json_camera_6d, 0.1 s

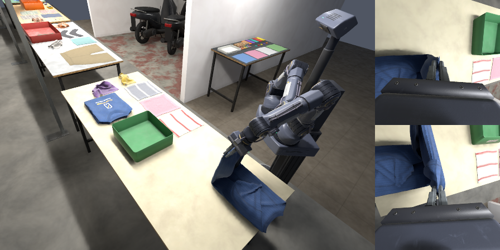R 377 60 1143, -51 61 61, -49 -79 38, 4. L 196 144 1021, -50 61 62, -49 -79 38, 7. Base. Camera 1045, 8 -76 -64
{"right": {"position": [0.377, 0.060, 1.143], "rotation": [-0.711, 0.108, -0.695, -0.488, -0.788, 0.376], "gripper": 0.004}, "left": {"position": [0.196, 0.144, 1.021], "rotation": [-0.713, 0.110, -0.692, -0.488, -0.787, 0.377], "gripper": 0.007}, "base": [0.000, 0.000, 0.000]}

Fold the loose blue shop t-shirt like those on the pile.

{"right": {"position": [0.368, 0.052, 1.150], "rotation": [-0.714, 0.107, -0.692, -0.483, -0.790, 0.377], "gripper": 0.000}, "left": {"position": [0.187, 0.136, 1.029], "rotation": [-0.714, 0.107, -0.692, -0.483, -0.791, 0.377], "gripper": 0.006}, "base": [-0.006, 0.006, 0.004]}
